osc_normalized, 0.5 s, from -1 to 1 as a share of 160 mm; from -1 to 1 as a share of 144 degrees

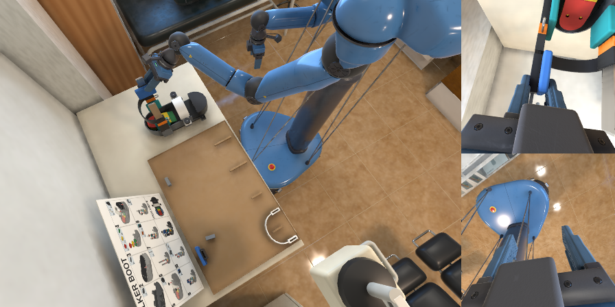R 165 -216 103, 0 0 -100, 0 -100 0, 72. L 645 -66 240, 72 18 -67, -25 97 -1, 27. Base. Camera 421 591 1121, -5 -34 -94, -98 18 -1

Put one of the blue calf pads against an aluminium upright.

[0.000, 0.000, 0.000, 0.000, 0.000, 0.000, -0.54, 0.001, 0.000, -0.036, 0.000, 0.000, 0.000, 1.00, 0.000, 0.000, 0.000]
